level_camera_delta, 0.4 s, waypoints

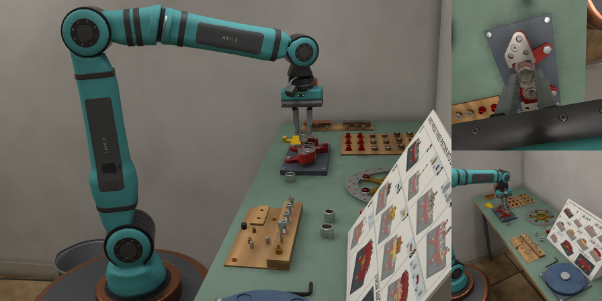R 184 397 1280, 0 100 0, -97 0 25, 23. Camera 505, -3 32 95, 100 9 0

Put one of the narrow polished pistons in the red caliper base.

R507529511501500500477
